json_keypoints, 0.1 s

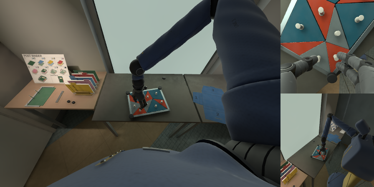R 538 -41 90, -1 1 -100, -82 -57 0, 49, tips 0 -37 176, 15 35 178, -15 35 178. Base. Camera 131 -12 768, 60 -6 -80, -11 -99 0
{"arm": {"points": [538.6, -42.1, 209.9, 566.1, -21.4, 89.9, 509.4, -60.8, 90.0], "thumb": [0.0, -36.5, 176.3], "index": [15.2, 34.9, 177.6], "middle": [-15.2, 35.1, 177.7]}, "base": [0.0, 0.0, 0.000]}

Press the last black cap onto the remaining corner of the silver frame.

{"arm": {"points": [587.5, -86.8, 209.6, 614.4, -65.8, 89.6, 558.4, -105.5, 89.7], "thumb": [0.0, -36.3, 176.3], "index": [15.2, 35.0, 177.6], "middle": [-15.2, 35.2, 177.6]}, "base": [0.0, 0.1, 0.000]}
